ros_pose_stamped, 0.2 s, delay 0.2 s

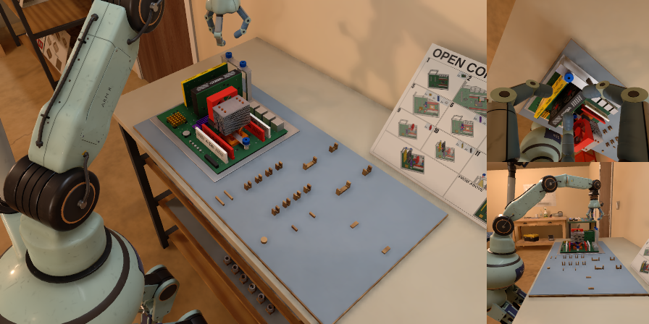R 551 260 188, 0 1 -100, 14 -99 -1, 49, tips 0 -33 134, 28 16 134, -28 17 134. Base. Camera -37 -581 726, 42 56 -71, 78 -63 -4
pose: {position: {x: 0.5509, y: 0.2603, z: 0.1880}, orientation: {x: -0.998, y: -0.068, z: -0.002, w: 0.003}}
gripper: {position: 0.0494}
thumb: {thumb_x: 0.0000, thumb_y: -0.0331, thumb_z: 0.1341}
index: {index_x: 0.0280, index_y: 0.0161, index_z: 0.1336}
middle: {middle_x: -0.0282, middle_y: 0.0166, middle_z: 0.1337}
base: {forward: 0.0000, left: 0.0000, turn_left: 0.000}

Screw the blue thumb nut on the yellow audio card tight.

pose: {position: {x: 0.5264, y: 0.2491, z: 0.2040}, orientation: {x: -0.998, y: -0.068, z: -0.001, w: 0.003}}
gripper: {position: 0.0495}
index: {index_x: 0.0282, index_y: 0.0162, index_z: 0.1335}
middle: {middle_x: -0.0286, middle_y: 0.0170, middle_z: 0.1338}
base: {forward: 0.0001, left: 0.0000, turn_left: 0.000}
